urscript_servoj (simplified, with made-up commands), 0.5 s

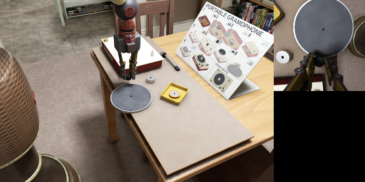R joints 6 22 39 88 0 30 86, 578 -61 99, 0 0 -100, -100 5 0, 24. Torso joints 254. Base. Camera 294 -766 658, 32 69 -65, 91 -42 0
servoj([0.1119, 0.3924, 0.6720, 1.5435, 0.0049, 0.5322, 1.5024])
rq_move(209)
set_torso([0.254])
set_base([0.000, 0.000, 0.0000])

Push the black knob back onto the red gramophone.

servoj([-0.0624, 0.3587, 0.6224, 1.5287, 0.0115, 0.6316, 1.2750])
rq_move(224)
